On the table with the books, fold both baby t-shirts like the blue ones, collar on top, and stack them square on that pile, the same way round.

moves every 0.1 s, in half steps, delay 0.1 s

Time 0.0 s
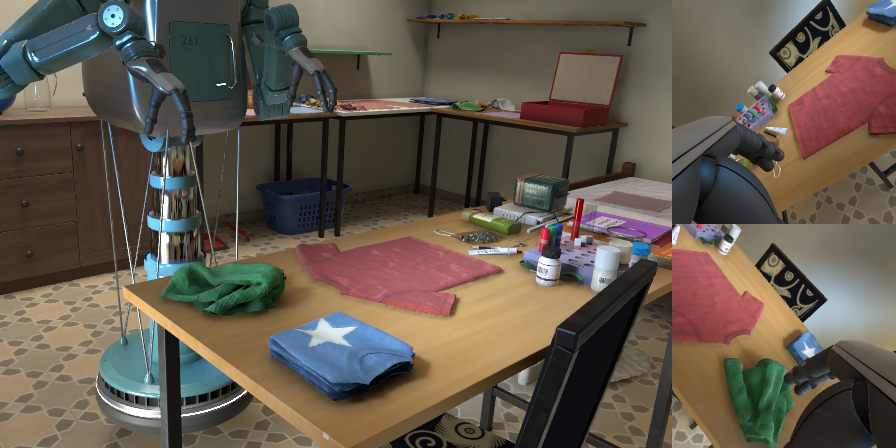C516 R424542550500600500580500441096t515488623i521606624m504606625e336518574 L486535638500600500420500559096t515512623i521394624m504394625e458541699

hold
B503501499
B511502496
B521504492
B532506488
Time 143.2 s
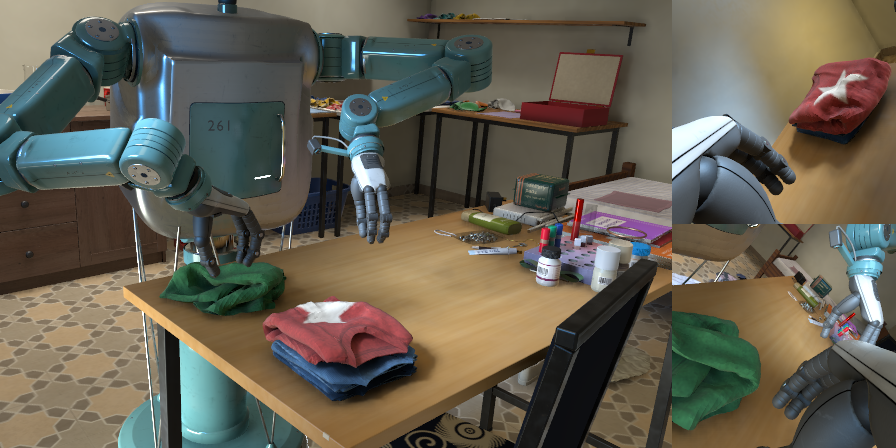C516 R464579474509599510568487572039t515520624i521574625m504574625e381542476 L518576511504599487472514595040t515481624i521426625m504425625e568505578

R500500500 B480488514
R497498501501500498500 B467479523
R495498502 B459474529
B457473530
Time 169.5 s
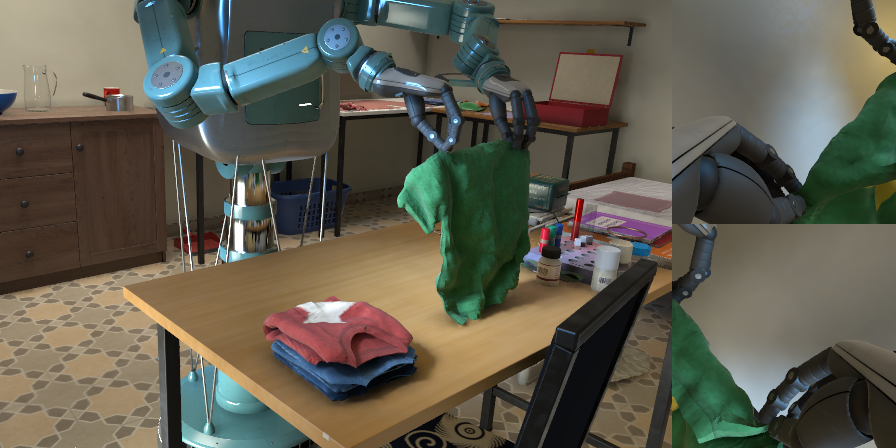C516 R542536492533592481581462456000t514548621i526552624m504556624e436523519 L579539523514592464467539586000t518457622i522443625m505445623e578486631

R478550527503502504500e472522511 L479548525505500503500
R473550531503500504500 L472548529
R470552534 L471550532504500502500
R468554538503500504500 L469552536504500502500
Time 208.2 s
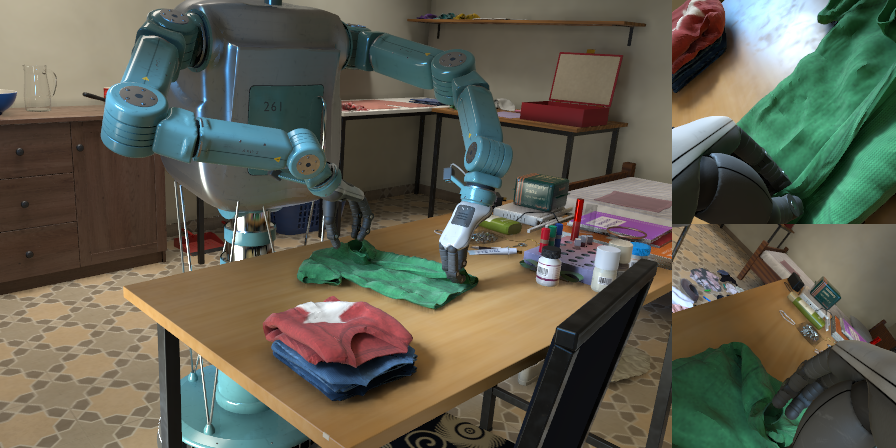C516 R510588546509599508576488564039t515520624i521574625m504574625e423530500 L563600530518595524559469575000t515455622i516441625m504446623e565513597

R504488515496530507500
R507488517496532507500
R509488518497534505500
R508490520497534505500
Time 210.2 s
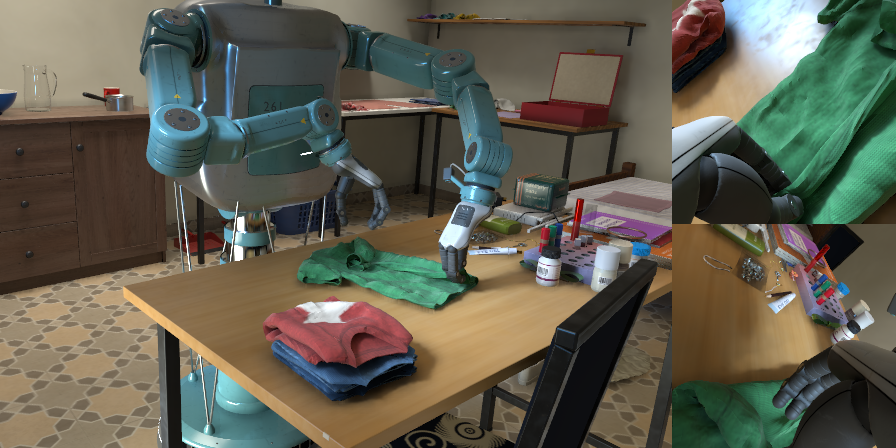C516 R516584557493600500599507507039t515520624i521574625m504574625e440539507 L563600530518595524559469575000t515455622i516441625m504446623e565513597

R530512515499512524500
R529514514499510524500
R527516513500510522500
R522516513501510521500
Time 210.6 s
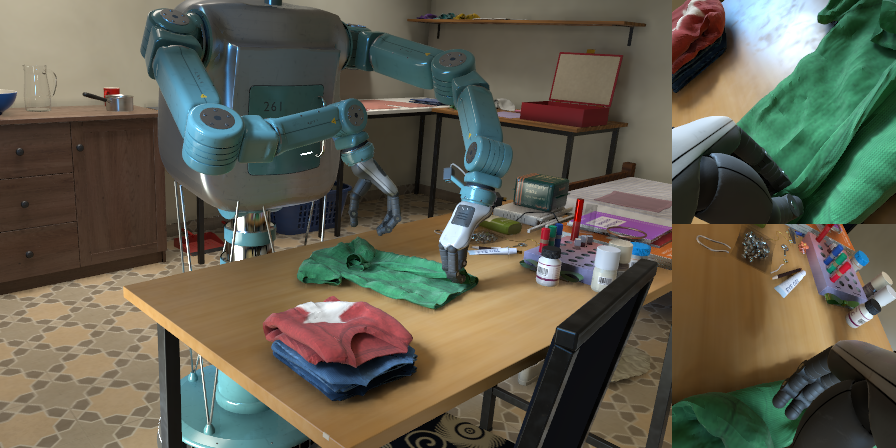C516 R522587560474597500597526498039t515520624i521574625m504574625e456539515 L563600530518595524559469575000t515455622i516441625m504446623e565513597

R518516509501506516500
R513516506500504513500
R507520504499502511500
R504522502501500507500
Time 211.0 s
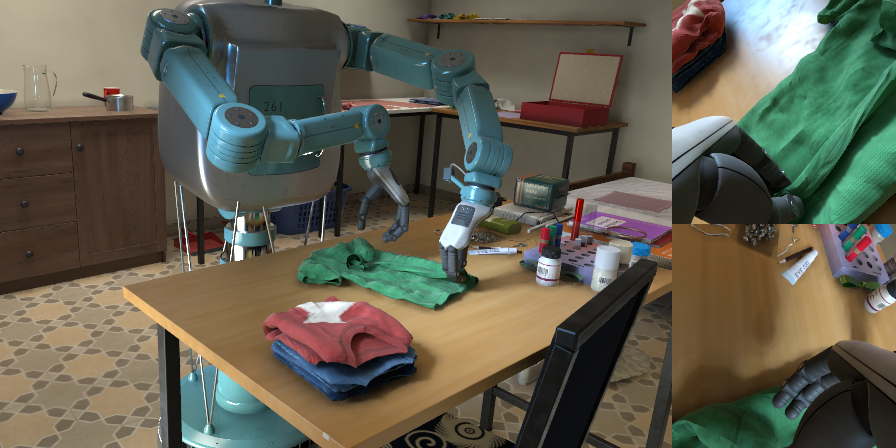C516 R525590562462593502592538494039t515520624i521574625m504574625e462539519 L563600530518595524559469575000t515455622i516441625m504446623e565513597

R502526501502500505500
R501526498500500504500
R500526500500500504500
R500526500500500504500
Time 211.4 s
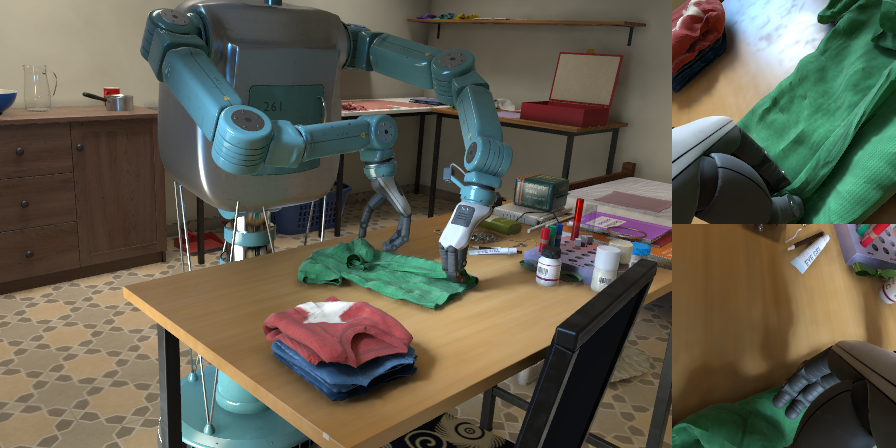C516 R526596562458591503591542494039t515520624i521574625m504574625e463541521 L563600530518595524559469575000t515455622i516441625m504446623e565513597

R502520501
R502512501499500502500
R500506500
hold
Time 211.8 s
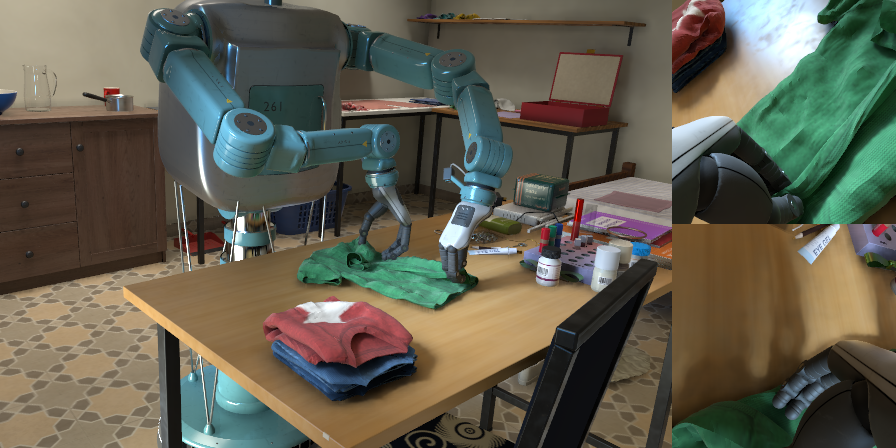C516 R526599562456590503590544494039t515520624i521573625m504574625e463542523 L563600530518595524559469575000t515455622i516441625m504446623e565513597

Ri500501501
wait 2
Ri500501500
R498500499i499500500
R496500500i500499500
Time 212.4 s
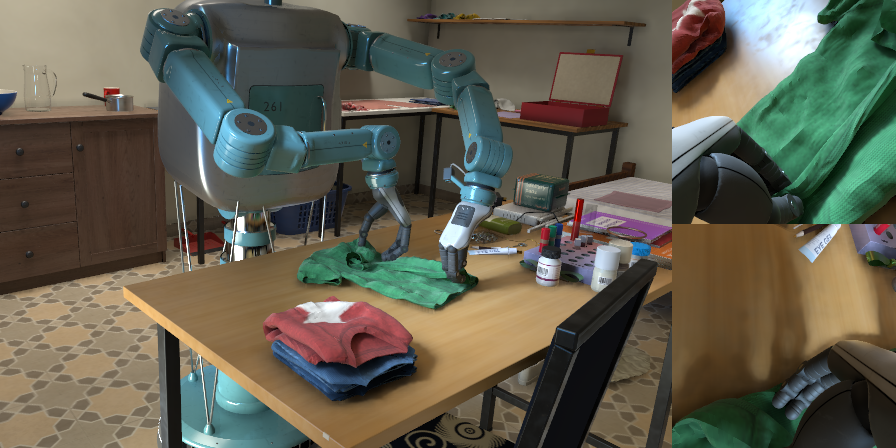C516 R525599562456590503590544494040t515520624i521574626m504574625e463542523 L563600530518595524559469575000t515455622i516441625m504446623e565513597

R493500501t500502500i500498500
R490500502t501506499i500495499m500498500
R490500502t501510499i500493499m500497500
R490500502t501510499i500493499m500496500
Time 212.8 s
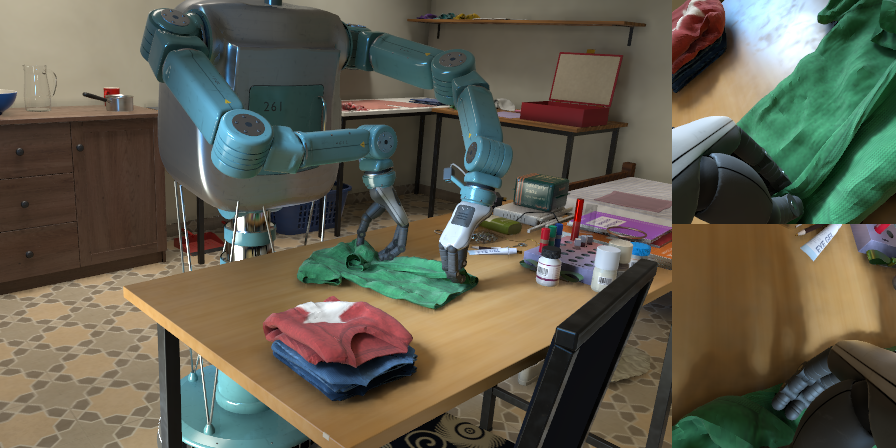C516 R524599562456590502590544494034t515523624i521571625m504573625e462542522 L563600530518595524559469575000t515455622i516441625m504446623e565513597

R493500501t500506499i500496499
Rt500502500i500498500m500498500
Rt499499500m500498500
Rt500498501i500501501
Rt500497501m500499500
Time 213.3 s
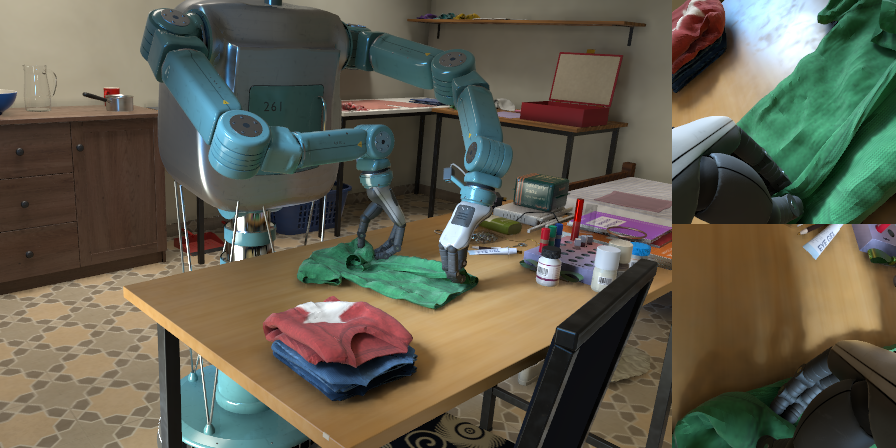C516 R523599562456590503590544494023t516529623i521566625m504569625e461542521 L563600530518595524559469575000t515455622i516441625m504446623e565513597

R500502500t500497501i500502500
R498502499t500497500i500502500
Rt500498500
hold
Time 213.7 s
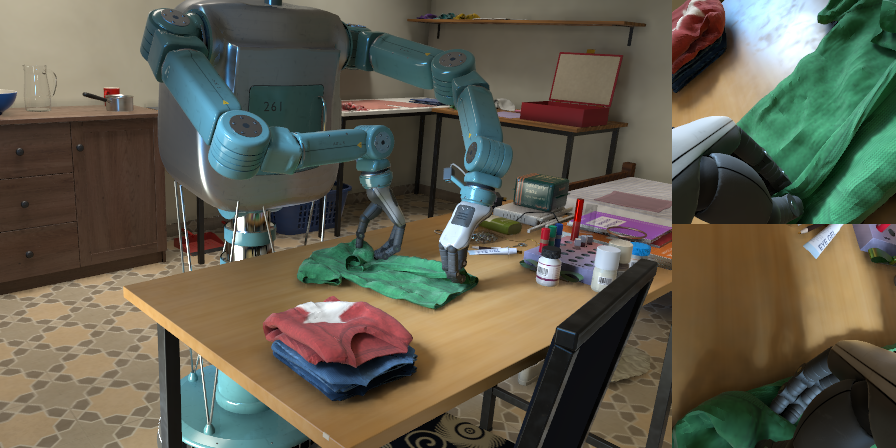C516 R522599562456590502590544494028t515526624i521568625m504568625e461542521 L563600530518595524559469575000t515455622i516441625m504446623e565513597

Rt500501500i500498500m500498500
Rt500505500m500499500
Rt501512497i500493498m500497499
Rt501517495i500490497m500495498
Rt501515495i500490497m500494498
R497500501t501510497
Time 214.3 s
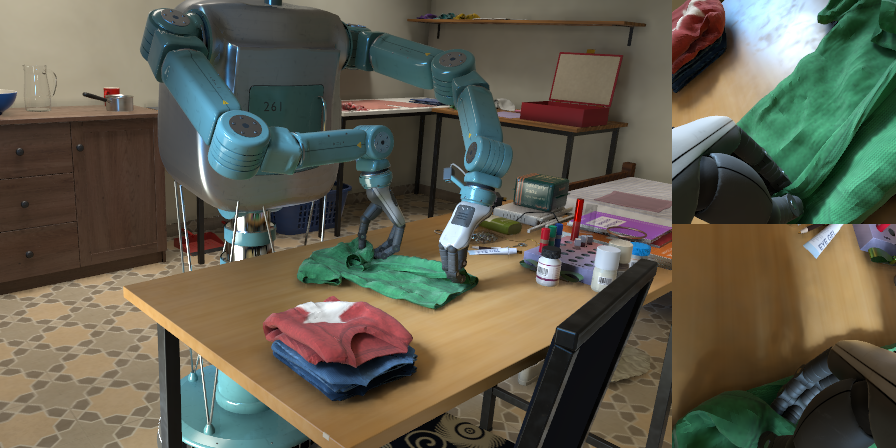C516 R522599562456590503590544494008t516539621i521559623m504564624e461542521 L563600530518595524559469575000t515455622i516441625m504446623e565513597

Rt501508498i500494499m500496500
Rt501509497i500493498m500496499
R500502500
Rt501510496i499491497m500496499
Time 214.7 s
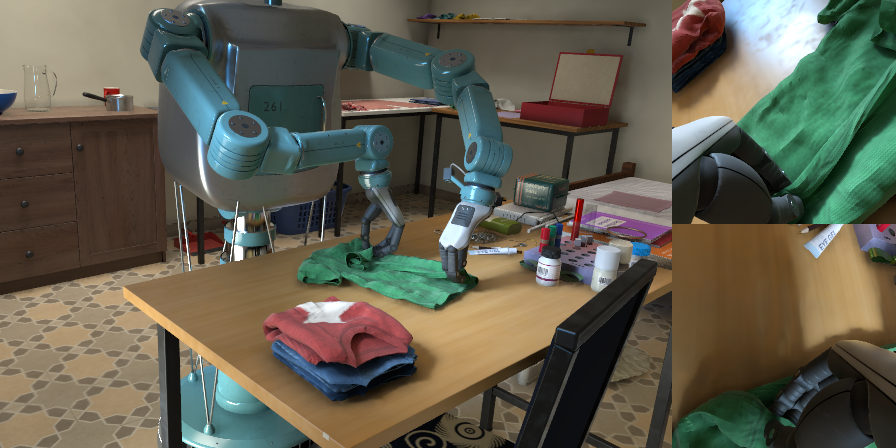C516 R522599562456590503590544494000t517543620i521557623m504559623e461542521 L563600530518595524559469575000t515455622i516441625m504446623e565513597

Rt500509497i499492498m500497500
R498500499t501512496i499490497m500497500
Rt501513495i499488496m500497500
Rm500497499
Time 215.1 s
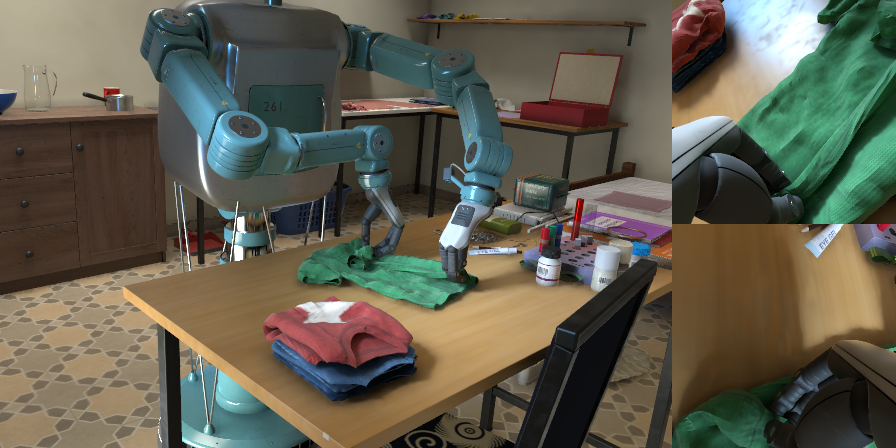C516 R522600562456590502590544494000t516544621i520558624m504556623e461542521 L563600530518595524559469575000t515455622i516441625m504446623e565513597

Rt501514494i500487495m501496499
R499502502
Rt502517492i500485494m500495498
Rt502519491i498483493m500495498
R498500499t502520490m500495498
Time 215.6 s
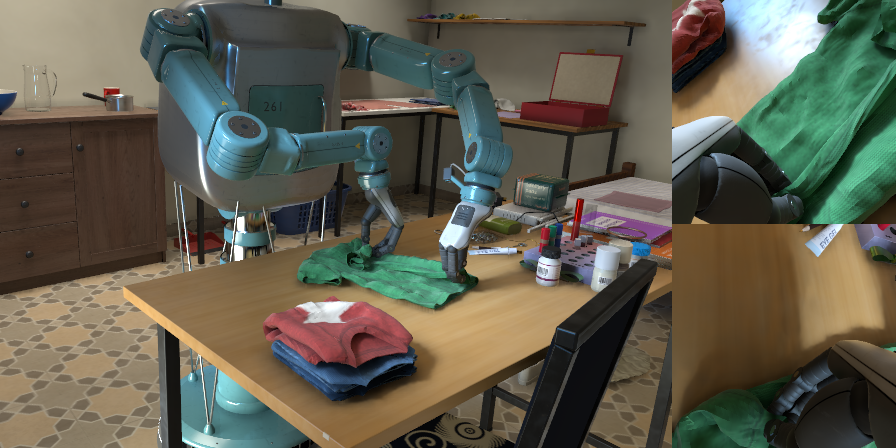C516 R522600562456590503590544494000t517544621i522557624m504555623e461543521 L563600530518595524559469575000t515455622i516441625m504446623e565513597

Ri498482493
Rt503521490m500495498
hold
Ri501481492m501494498
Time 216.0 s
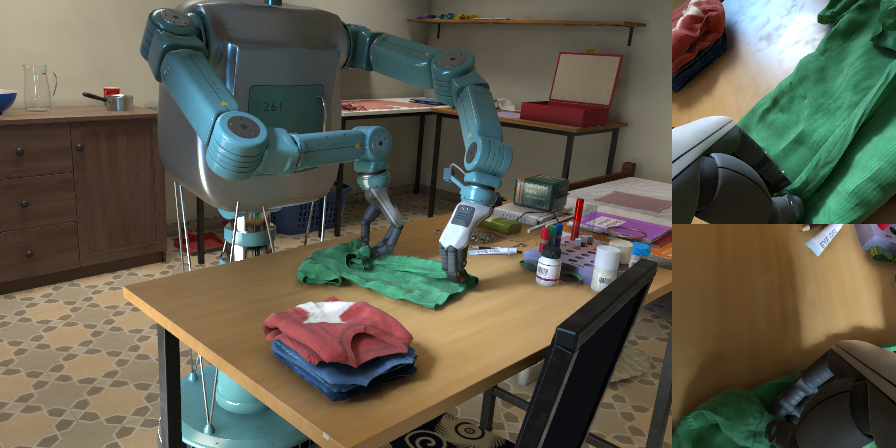C516 R522600562456590503590544494000t515544622i519557625m504553623e460543521 L563600530518595524559469575000t515455622i516441625m504446623e565513597

Rt504522490
Rt503522489
Rt502522489m500494497
Ri492484493m500493497
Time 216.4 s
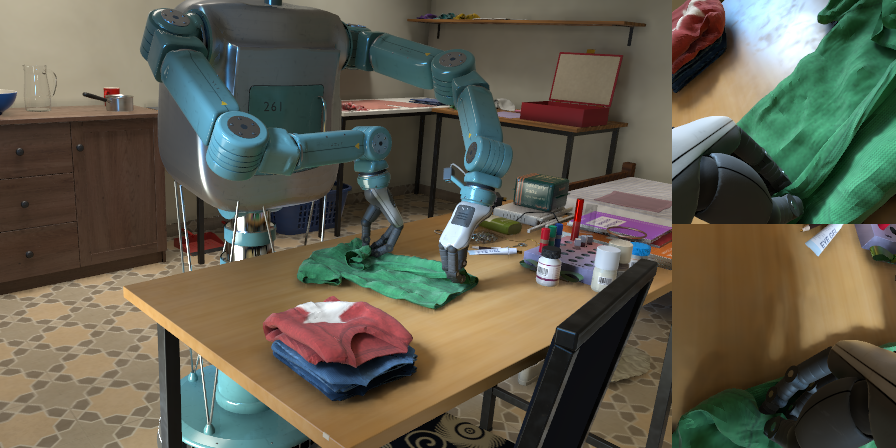C516 R522600562456590503590544494000t517546621i529554624m504553623e460543521 L563600530518595524559469575000t515455622i516441625m504446623e565513597

Ri491485493
R499496502 L500498500
R498492504501498498500i493483492 L502496501497500501500
R497486505500494496500i499480491 L503494504496500503500
R496482509501492494500 L504492506496500503500
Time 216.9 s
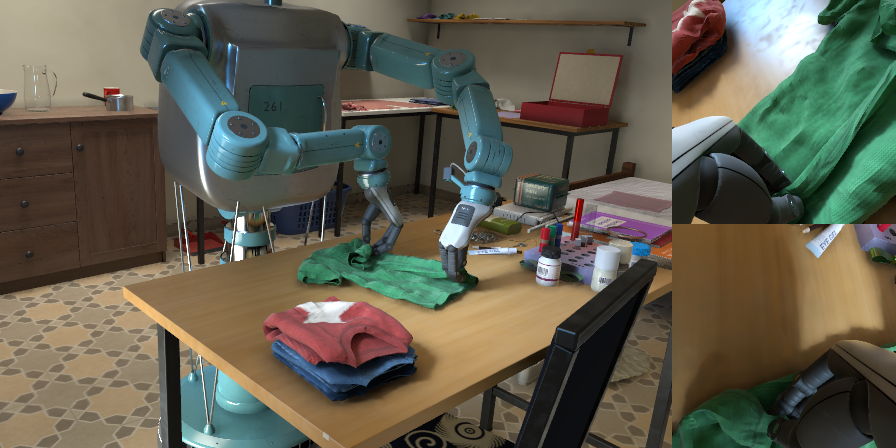C516 R521599563457590502590543495000t513546621i518556625m504553624e460542520 L563599530518596523559470575000t515455622i516441625m504446623e566513598

R495476511499492493500 L505490507494500504500
R494472513500490491500m501492496e497486487 L507488508493500505500
R493472514500488491500t505522489 L509486509492500507500
R493474514500488491500 L509486509492500507500
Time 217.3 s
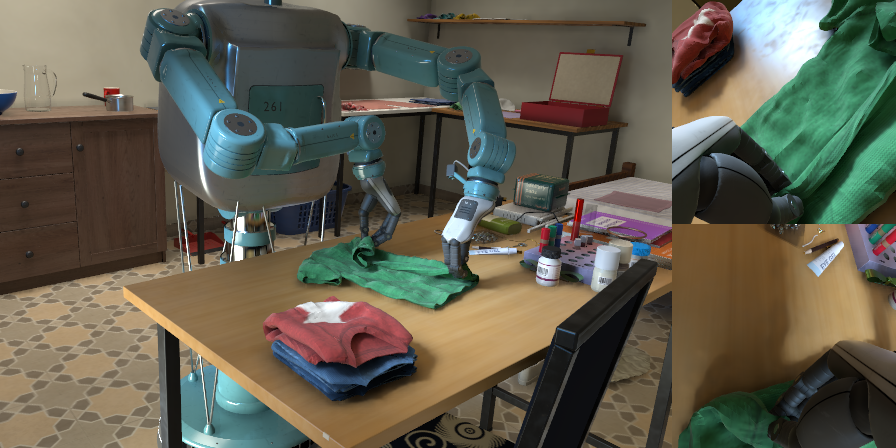C516 R520594565463593499593537501000t514546621i519556625m504553624e459540518 L564597532515597519560476576000t515455622i516441625m504446623e570511603

R492476516500488491500 L506488510493500505500
R492478516502488492500 L506490510493500505500
R495484515503486490500 L508492511493500505500
R496488516501486489500 L508494511493500505500
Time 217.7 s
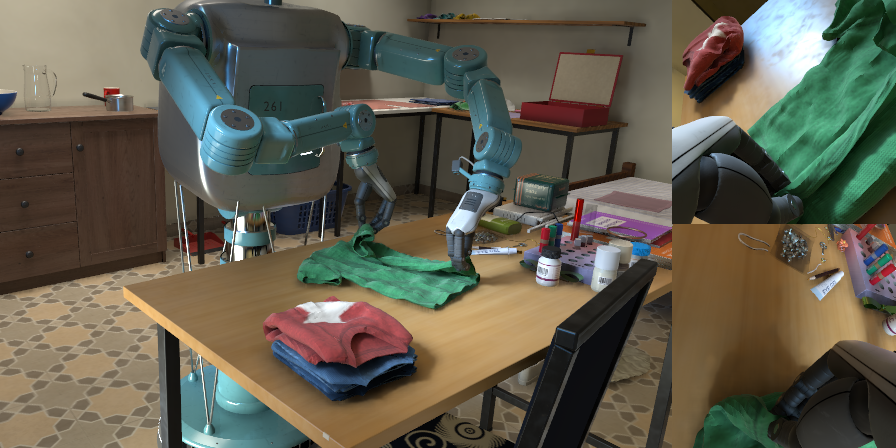C516 R519589568469595497594531510000t513546621i519556625m504553624e458539517 L565594533511598514561483578000t515455622i516441625m504446623e574511608

R496490521501486489500 L508494511493500505500
R496490525504484488500 L510492512492500507500
R498490526504482487500 L511492514492500507500
R500490527504482487500 L511494514492500507500
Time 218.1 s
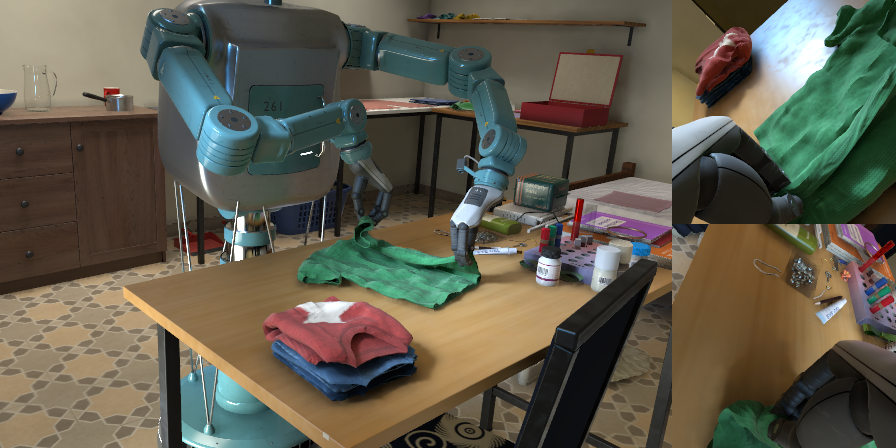C516 R519587573478597495595523521000t513546622i519556625m504554624e457540516 L567593536506599508561490578000t515455622i516441625m504446623e577511613

R500492527504482488500 L511496514493500505500
R501492525504484488500 L510496512493500505500
R500494522504486488500 L509494509495500506500
R499496520504488491500 L508496511496500504500
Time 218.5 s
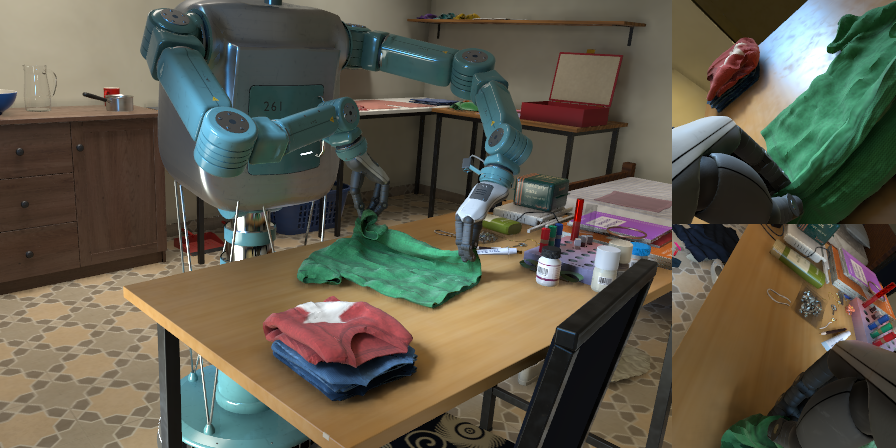C516 R519585577486599495594515532000t513546622i519556625m504554624e456541516 L569592538503600503562496579000t515455622i516441625m504446623e579512617

R500496513504490493500 L505498507496500503500
R500496509502494496500 L504500506496500503500
R500498504501496498500
R501500503
